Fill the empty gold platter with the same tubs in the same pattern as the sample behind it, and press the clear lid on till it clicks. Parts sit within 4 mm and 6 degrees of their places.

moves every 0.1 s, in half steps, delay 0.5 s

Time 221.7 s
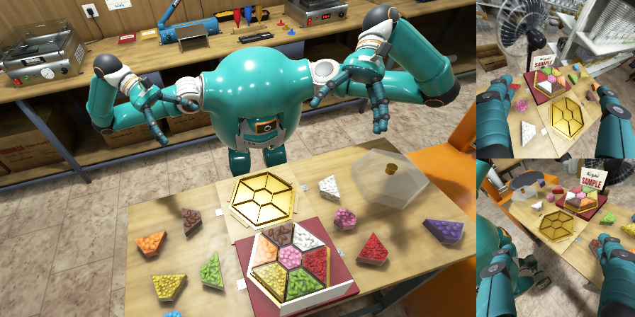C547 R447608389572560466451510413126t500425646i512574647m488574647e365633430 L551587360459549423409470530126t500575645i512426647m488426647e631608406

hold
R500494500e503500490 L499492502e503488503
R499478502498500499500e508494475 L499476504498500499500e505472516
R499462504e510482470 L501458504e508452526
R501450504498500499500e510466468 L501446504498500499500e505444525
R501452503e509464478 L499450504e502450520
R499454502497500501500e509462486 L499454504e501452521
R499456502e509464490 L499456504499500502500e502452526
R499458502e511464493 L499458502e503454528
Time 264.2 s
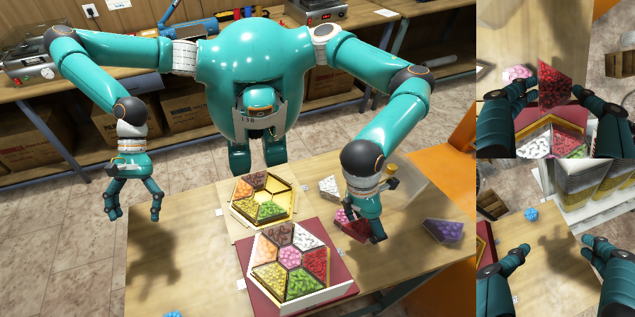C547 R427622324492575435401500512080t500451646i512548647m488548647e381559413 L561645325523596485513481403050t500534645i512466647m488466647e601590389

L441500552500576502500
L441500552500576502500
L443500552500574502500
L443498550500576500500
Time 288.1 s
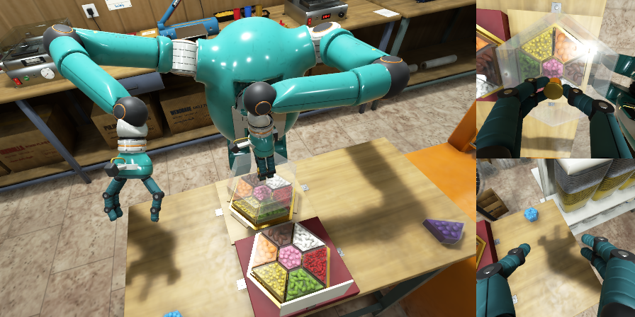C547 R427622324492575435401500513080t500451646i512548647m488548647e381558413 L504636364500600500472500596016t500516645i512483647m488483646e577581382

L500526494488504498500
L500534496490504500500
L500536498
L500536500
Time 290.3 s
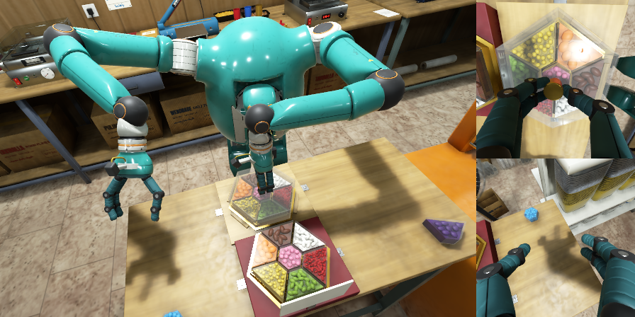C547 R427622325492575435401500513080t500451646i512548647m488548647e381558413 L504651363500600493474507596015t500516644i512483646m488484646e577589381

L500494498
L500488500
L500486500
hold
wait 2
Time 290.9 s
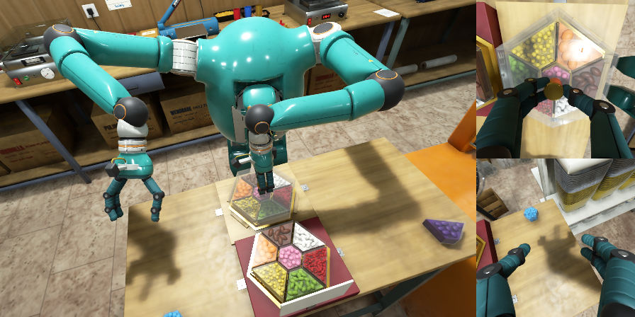C547 R427622324492575435401500513080t500451646i512548647m488548647e381558413 L504651363500600494474506596016t500516644i512483646m488484646e577589381

hold
L500502500t500489496i500508497m500508497
L500508500t500499500i500501500m500501500
Lt500501500i500499500m500499500
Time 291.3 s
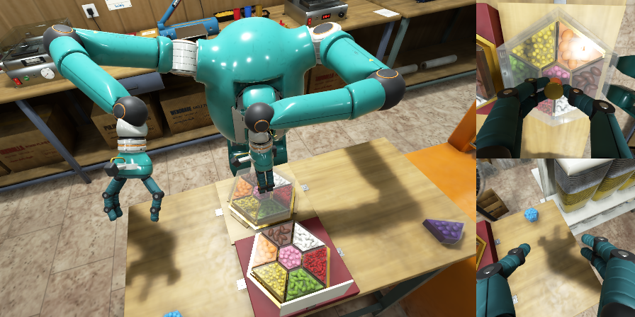C547 R427622324492575435401500513080t500451646i512548647m488548647e381558413 L504650363500600494474506596016t500516644i512483646m488484646e577588381

Lt500502500i500497500m500497500
L500498500t500503500i500496500m500496500
L500494500t500508500i500492500m500491500
L502478500t500519500i500484500m500484500
L510460502498496500500t500524500i500478500m500478500
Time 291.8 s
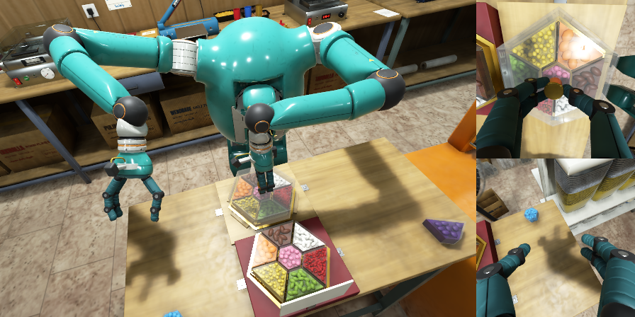C547 R427622324492575435401500513080t500451646i512548647m488548647e381558413 L504651363500600494474506596019t500518645i512482647m488483647e577589381

L542450509492484506500t500521500i500479500m500479500
L580448514484474514500
L612456519480468515500
L621462523480466513500e636472570
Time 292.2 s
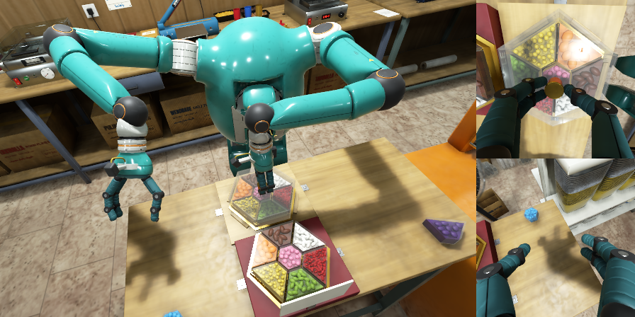C547 R427622324492575435401500513080t500451646i512548647m488548647e381558413 L504649363500600494474506596031t500524645i512476647m488476647e577588381

L611472523480468511500t500501500m500498500e618476575
L598480519482472510500
L574488514486476508500
L552490509488480504500
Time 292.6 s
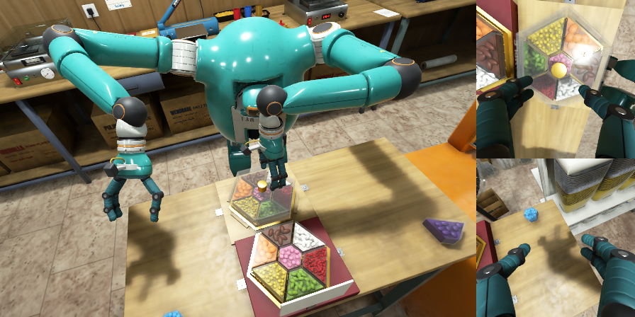C547 R427622324492575435401500512080t500451646i512548647m488548647e381558413 L519638365494598482457514589077t500548646i512454647m488454647e597582388

L528496505492488502500
hold
hold
hold
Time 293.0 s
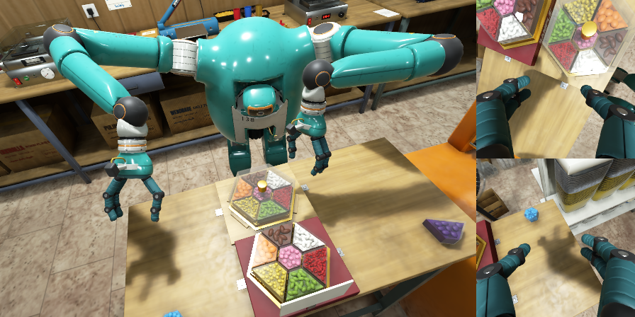C547 R427622324492575435401500512080t500451646i512548647m488548647e381558413 L540633369491594467438521576079t500549646i512453647m488452647e618578404

hold
hold
hold
hold
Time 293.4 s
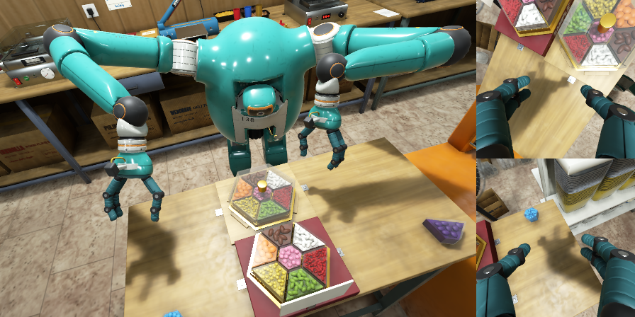C547 R427622324492575435401500513080t500451646i512548647m488548647e381558413 L544632370492593463434523571079t500549646i512453647m488452647e621578407

hold
hold
hold
hold
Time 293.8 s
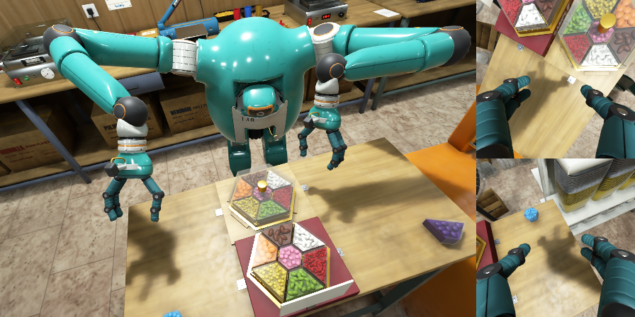C547 R427622324492575435401500513080t500451646i512548647m488548647e381558413 L543632369492593463434523572079t500549646i512453647m488452647e621578407

hold
hold
hold
hold
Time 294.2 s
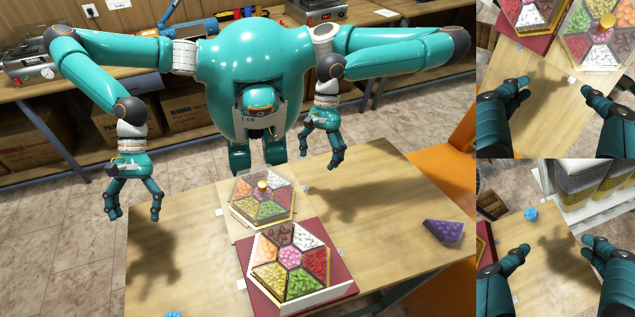C547 R427622324492575435401500513080t500451646i512548647m488548647e381558413 L543632369492593463434523572079t500549646i512453647m488452647e621578407

done
